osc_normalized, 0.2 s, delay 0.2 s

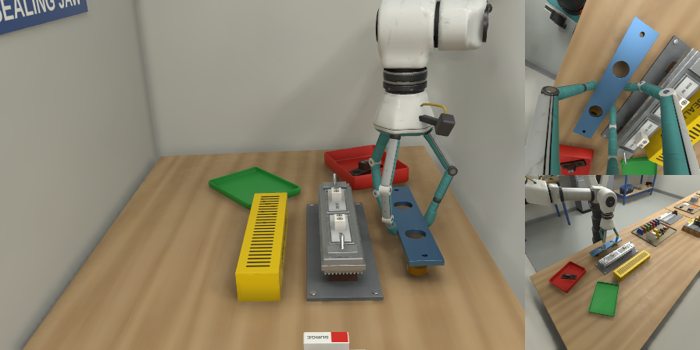R 414 -211 40, 0 0 -100, 100 6 0, 53, tips 0 -38 200, 26 16 199, -26 16 199. Base. Camera 508 583 429, 13 -92 -36, -99 -12 -7

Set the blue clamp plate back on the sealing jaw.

[-0.005, -0.001, 0.088, 0.000, 0.000, 0.000, 0.57, 0.000, 0.000, 0.000, -0.003, -0.006, -0.006, 0.000, 0.000, 0.000, 0.000, 0.000, 0.000]
